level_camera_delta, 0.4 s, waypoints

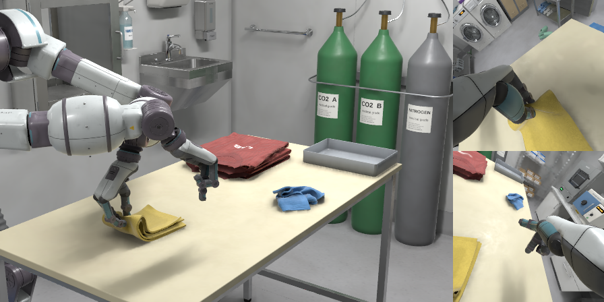R -76 609 1598, 0 100 0, 90 0 44, 0, tips 79 106 107, 24 73 157, 8 54 93. L -294 697 1646, 17 96 22, 60 -28 75, 7, tips 20 -33 154, 30 -60 154, 5 -62 155. Base. Camera 764, 0 29 96, 100 0 0

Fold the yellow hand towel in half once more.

R500500500t458447490i498500499m500500500 L491515488502500498493t503477494i499510496m501506497 B500500500
